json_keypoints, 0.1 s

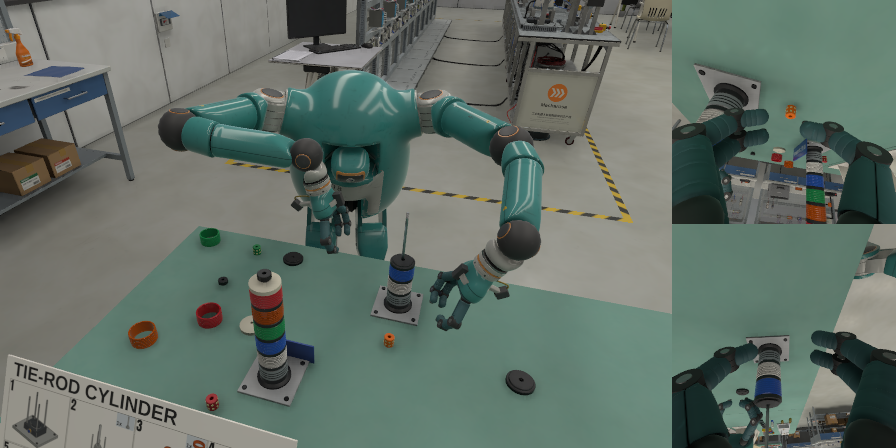R 439 -31 131, 4 32 -95, -97 25 5, 54, tips 0 -36 134, 12 36 136, -12 35 136. L 637 169 95, -12 -49 -86, 99 -8 -9, 30, tips 0 24 129, 12 -23 131, -12 -23 131. Base. Camera 1316 -42 746, -84 0 -54, 0 100 1
{"right": {"points": [434.6, -69.5, 244.7, 475.1, -40.6, 129.3, 403.2, -21.9, 132.7], "thumb": [0.0, -36.0, 134.3], "index": [11.5, 35.5, 135.5], "middle": [-11.5, 35.4, 135.5]}, "left": {"points": [651.9, 227.9, 198.6, 662.3, 167.2, 92.6, 612.4, 171.5, 97.2], "thumb": [0.0, 24.5, 129.4], "index": [11.5, -22.9, 130.9], "middle": [-11.5, -22.8, 130.8]}, "base": [0.0, 0.0, 0.000]}

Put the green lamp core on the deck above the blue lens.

{"right": {"points": [411.6, -133.2, 226.1, 443.9, -92.5, 111.7, 370.0, -87.4, 116.8], "thumb": [0.0, -35.9, 134.2], "index": [11.5, 35.8, 135.5], "middle": [-11.5, 35.7, 135.5]}, "left": {"points": [651.6, 227.5, 198.9, 662.0, 166.9, 92.9, 612.1, 171.2, 97.5], "index": [11.5, -22.8, 131.0], "middle": [-11.5, -23.3, 130.7]}}
